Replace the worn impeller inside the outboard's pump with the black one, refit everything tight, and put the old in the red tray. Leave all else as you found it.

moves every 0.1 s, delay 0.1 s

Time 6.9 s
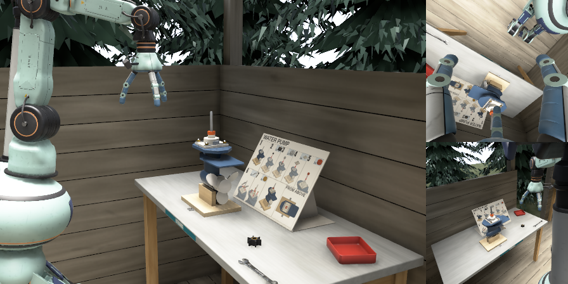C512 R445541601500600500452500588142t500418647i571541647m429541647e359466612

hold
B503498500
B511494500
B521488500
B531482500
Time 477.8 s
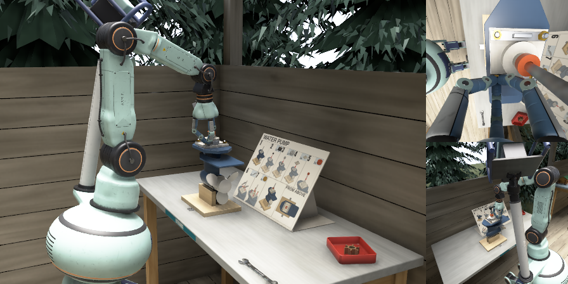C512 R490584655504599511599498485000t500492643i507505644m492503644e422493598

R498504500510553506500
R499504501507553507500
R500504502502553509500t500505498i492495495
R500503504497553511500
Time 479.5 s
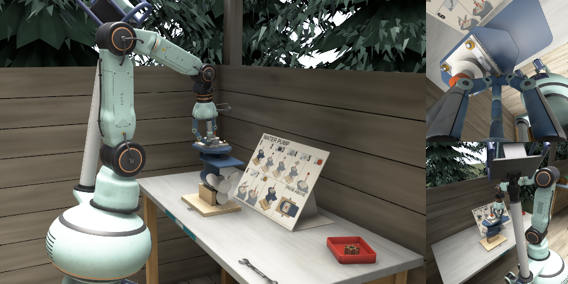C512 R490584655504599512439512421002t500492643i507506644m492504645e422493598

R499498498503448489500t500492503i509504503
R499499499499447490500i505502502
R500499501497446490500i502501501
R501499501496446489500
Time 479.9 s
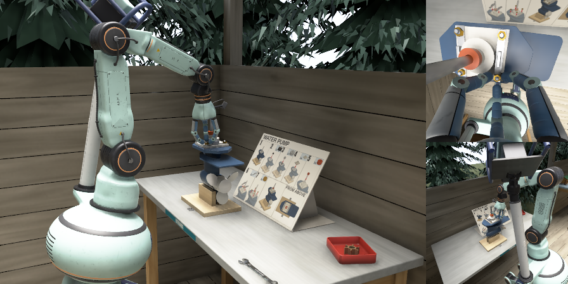C512 R490583655506598519513519403019t500482647i516509647m485508646e417494596

R500500500496445489500
R500500500496445490500i499500500
R500500500496447490500
R500500500496447490500
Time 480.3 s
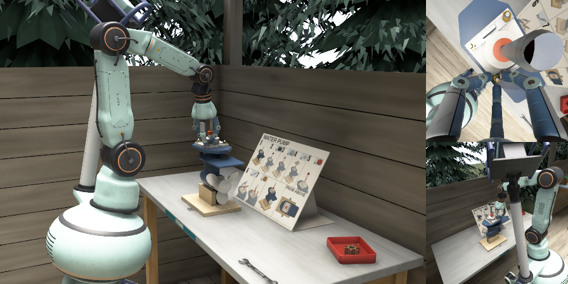C512 R490583655507598519583505444020t500482647i516509647m485509646e417493596

R500500500496446490500
R500500500496446490500
R500500500496446490500
R500500500497447490500
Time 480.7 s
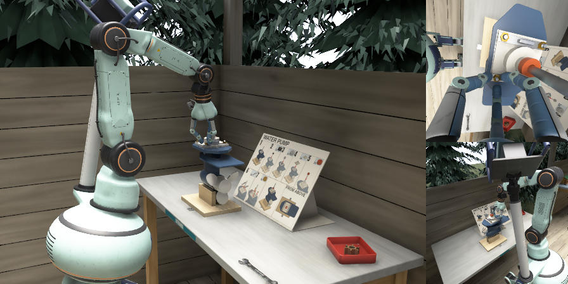C512 R490583655507598519597489522019t500482647i515509647m485509646e417493596

R500500500497446489500
R500500500496445489500
R500500500496447490500
R500500500496446490500
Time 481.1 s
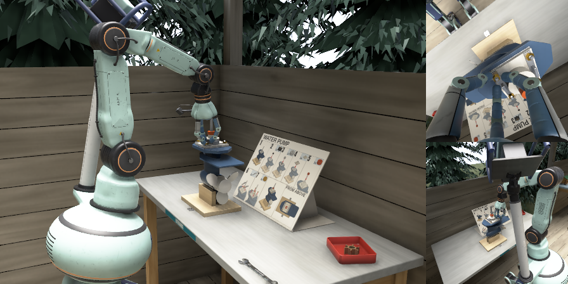C512 R490583655507598520548480585019t500482647i515509647m485509646e417494596

R500500500496445489500
R500500500496446489500
R500500500496447490500
R500500500496447490500
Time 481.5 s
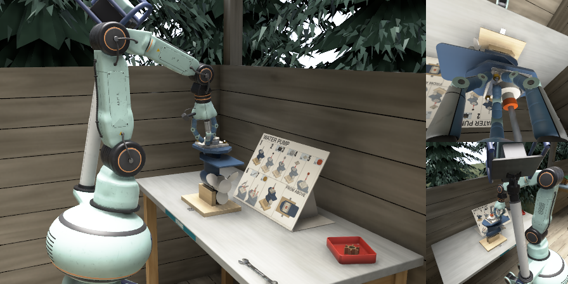C512 R490583655507598520467484593019t500482647i515509647m485509646e417494596

R500500500496445489500
R500500500496446489500
R500500500496446489500
R500501500495446490500
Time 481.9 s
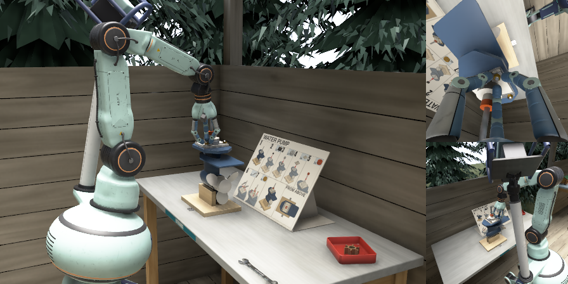C512 R490583655507598519408499539019t500482647i515509647m485509646e417494596

R500504501492448493500
R501507502490452496500
R502506502493470498500
hold
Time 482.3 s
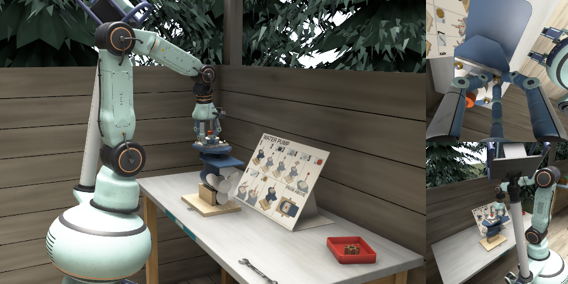C512 R490585655504599512406507468018t500484646i515509647m485509646e421493598

R500501501499498500500t500497501
R500500501500500500500
Rt500498501i495497500m504498500
hold
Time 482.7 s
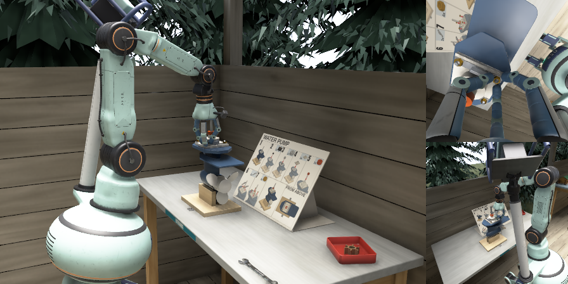C512 R490585655504599511407508464018t500485646i515509647m485509646e422493598

R501501500i495497500m504498500
Ri499499499m504498500
Rt500499501i498498499m501500500
Rt500503499i493495496m505497497
Rt500507497i488492493m510494494
Rt500510495i484490490m513492491
R501500501500504500500
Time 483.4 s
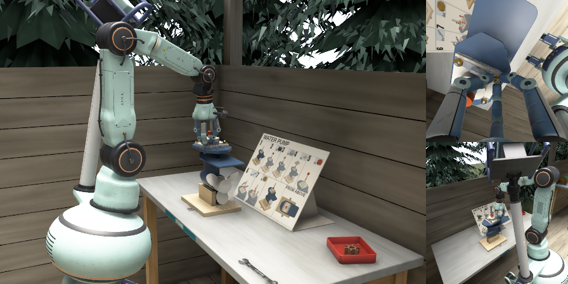C512 R490585655504599511407508464011t500486646i511507647m489506646e422493598

R501500501501523502500t500508496m512493493
R501501501502543505500
R501501501502553506500t500505498i483492491m509494496
R501503501502555506500i484494492m507494496
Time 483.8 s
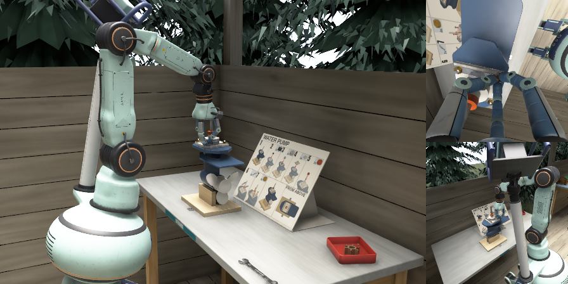C512 R490585655504599511400504496005t500492643i513505647m493506644e422493598

R501503501502555506500t500502499i483494491m508493495
R501503500503556506500
R502503500503556506500t500501500i491496495m506495496
R502503500502556506500i490496495m507494495
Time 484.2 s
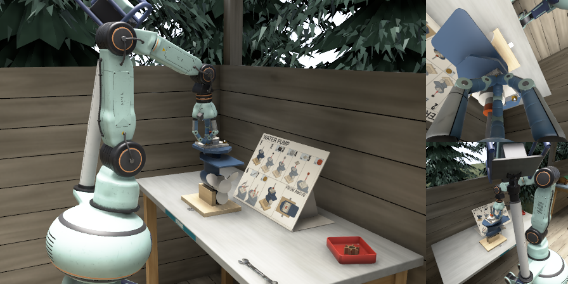C512 R489584655504599511429495570000t500492643i507503644m493506644e422493598

R502504500502556507500t500502499i489495494m508493494
R501504500502555506500
R501504500502555506500
R501504499502554506500
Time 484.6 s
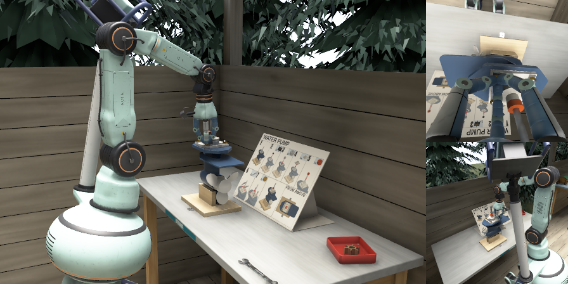C512 R490584656504599511506489599000t500492643i507503645m493506644e422493598

R501504499503556506500
R500504499503555506500
R500504499502556507500
R499504499502555507500
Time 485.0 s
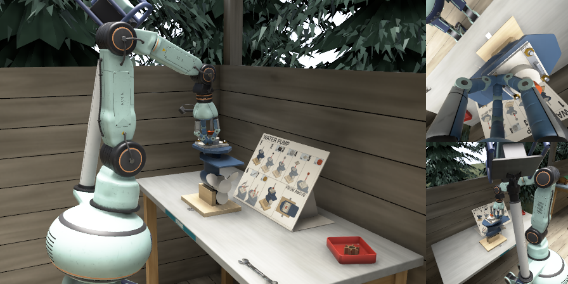C512 R490584656505599512577489563000t500492643i507503645m493505644e422493598

R499504499502556507500
R499504499503554506500
R498504499507554506500
R497504499510554506500
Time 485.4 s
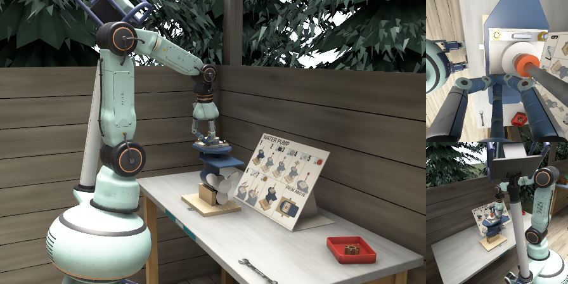C512 R490585655504599512599497486000t500491643i507502645m493505644e422493598

R498504500508553507500
R498504501505554509500
R499503503500555510500
R500503503496555511500
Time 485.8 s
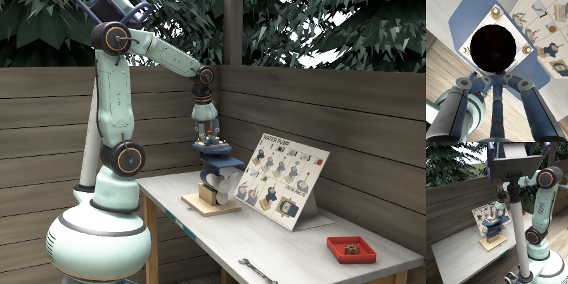C512 R490584655507598518558511419000t500492643i507503645m493506644e418493597

R500504503498555510500
R499504502501555508500
R499504502502555507500
R500504502502551506500
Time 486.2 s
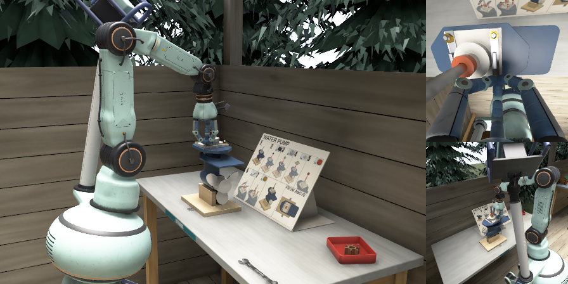C512 R490584655504599511479512403000t500493642i507503645m493505644e422493598

R500504502501533504500
hold
hold
hold
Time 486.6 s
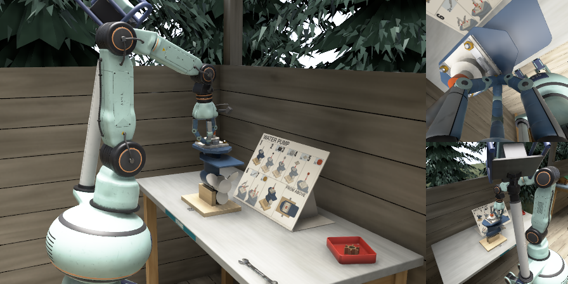C512 R490584655504599511435511424000t500493642i506503645m493505644e422493598

R500503502t500500501i491495494m507495495
R500501502501497500500t500496503i498499498m501498499
R500499501504479496500t500491504i506504501m494502502
R499497499506459491500t500490504i508505501m492503502
R499497498503449490500t500493503i509504502m491504503
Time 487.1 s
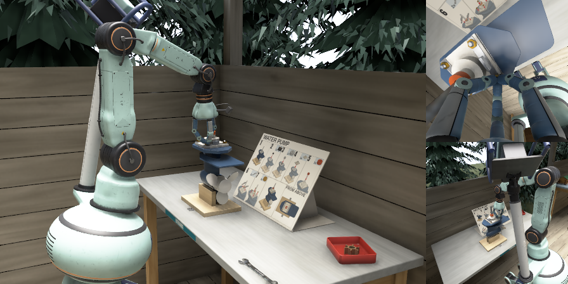C512 R490584655505599514447514417004t500489644i508505645m492505644e420493598

R499499499499447490500t500496501i505502501m495502501
R500500501497447490500m498501501
R500500500496446489500
R500500500496446489500m501500500
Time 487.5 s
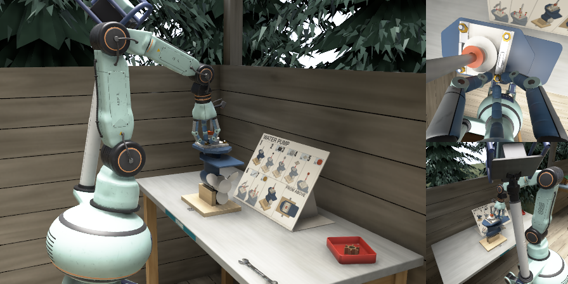C512 R490583655506598519524517404020t500482647i515509646m484509647e417494597

R500500500496446490500
R500500500496446490500
R500500500496446490500
R500500500496447490500
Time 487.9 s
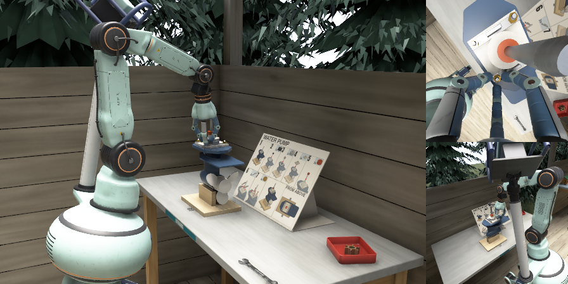C512 R490583655507598519588503453020t500482646i515508646m485509647e417494596

R500500500496446490500
R500500500496446490500
R500500500496445489500
R500500500496446490500
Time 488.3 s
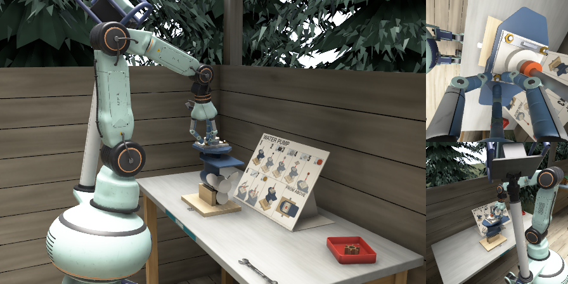C512 R490583655507598519594488532020t500482646i515508646m485509647e417494596

R500500500496446490500
R501500500496446490500
R500500500496446490500
R500500500496446490500
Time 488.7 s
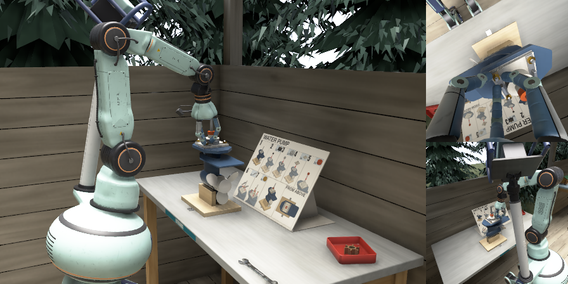C512 R490583655507598519538480590020t500482646i515508646m485509647e417493597

R500500500497446489500
R500500500497445489500
R500500500496447490500
R500500500496446489500
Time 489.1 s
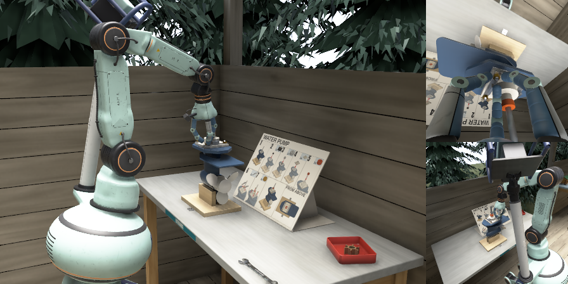C512 R490583655507598520458485589020t500482646i515508646m485509647e417494596

R500500500496445489500
R500500500496446490500
R500501500495446490500
R501504501492448493500
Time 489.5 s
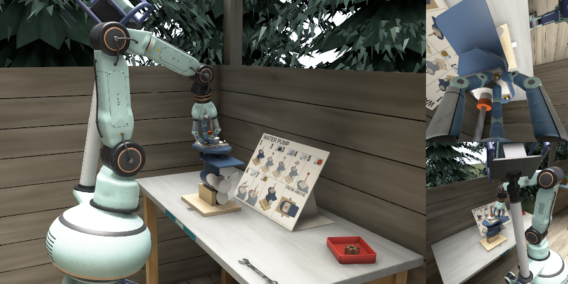C512 R490583655506598519402502520020t500482646i515508646m485509647e418493597

R501507502490452495500
R501506502493470498500
Rt500500501
hold
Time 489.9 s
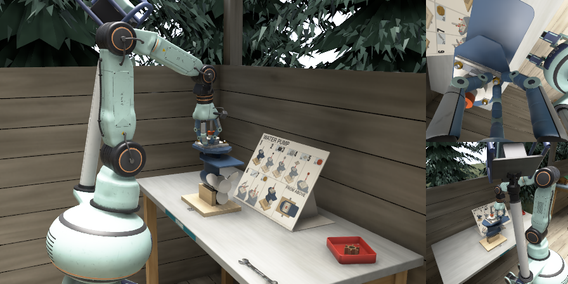C512 R490585654504599512406508466019t500483646i515509646m485509647e422493598

R499501504500500500500t500499501
hold
hold
Rt500503501i496498500m505497500
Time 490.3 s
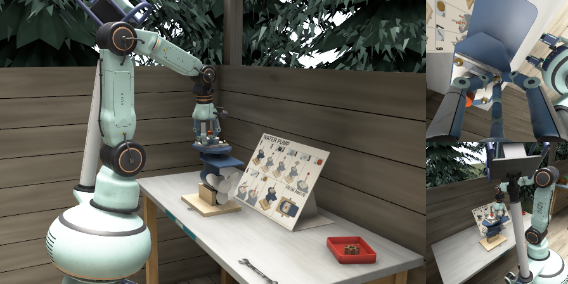C512 R490585655504599511407508464018t500485646i515509646m485509647e422493598

hold
Rt500502501i496498500m505497500
R500501500t500498500m501499500
Rt500504497i495497497m506497496
